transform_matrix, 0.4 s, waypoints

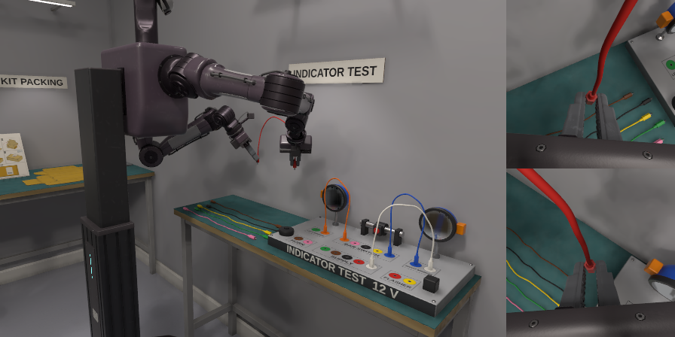R 506 -241 1069, 46 40 -79, 66 -75 0, 12. L 478 -53 1066, 53 -31 -79, -50 -87 0, 12. Base. Camera -486 -1094 1316, 66 72 -21, 74 -67 1
right matrix: 0.592 0.661 0.461 0.506 0.524 -0.750 0.402 -0.241 0.612 0.004 -0.791 1.069; gripper: 0.012
left matrix: 0.686 -0.497 0.531 0.478 -0.392 -0.868 -0.305 -0.053 0.613 0.001 -0.790 1.066; gripper: 0.012
base: 0.000 0.000 0.000

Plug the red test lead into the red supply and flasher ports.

right matrix: 0.588 0.661 0.466 0.504 0.522 -0.750 0.406 -0.245 0.618 0.004 -0.786 1.068; gripper: 0.000
left matrix: 0.686 -0.497 0.532 0.477 -0.393 -0.868 -0.303 -0.057 0.612 -0.001 -0.791 1.066; gripper: 0.000
base: -0.008 -0.063 -0.035
